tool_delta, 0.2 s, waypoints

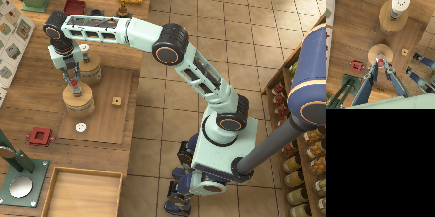R -244 902 628, 0 100 0, 87 -1 48, 20. Base. Camera 1147, 11 86 50, 99 -12 0

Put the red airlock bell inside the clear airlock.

R500500500500500500516 B500500500
